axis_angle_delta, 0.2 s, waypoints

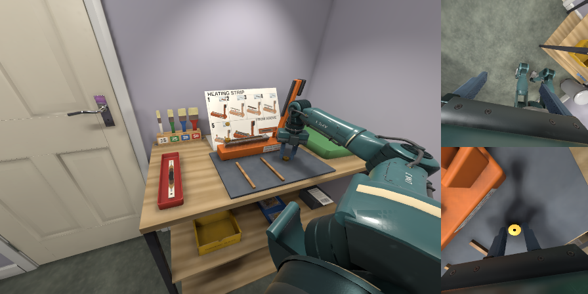R 304 -639 33, 0 0 -100, -81 -58 0, 33. L 309 279 220, 0 0 -100, 0 -100 0, 110. Base. Head -42 29. Camera 97 -61 384, 65 -58 -49, -67 -74 0

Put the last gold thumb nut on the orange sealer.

right position: 0.0 0.0 -0.7; rotation: -0.13 -0.99 0.00 0.1
left position: 0.0 0.0 0.0
base: 0.0 0.0 0.0
